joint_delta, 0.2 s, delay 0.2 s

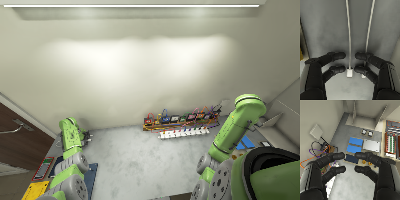R joints 45 -2 48 103 103 143 -130, 356 -589 325, 16 -62 -76, -97 -26 1, 20, tips 18 -18 130, 18 18 130, -18 18 130, -18 -18 130. L joints 29 29 11 49 146 108 -63, 543 449 -3, 1 0 -100, 100 1 1, 19, tips 18 18 131, 18 -17 130, -18 -18 130, -18 18 131. Torso joints 803. Base. Camera 114 -13 804, 71 -11 -69, -15 -99 0

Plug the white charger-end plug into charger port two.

R500500500500500500500501i500500500m500500500r500500500 L504506496493502495498498t500499500i500501500m500501500r500499500 B500500500
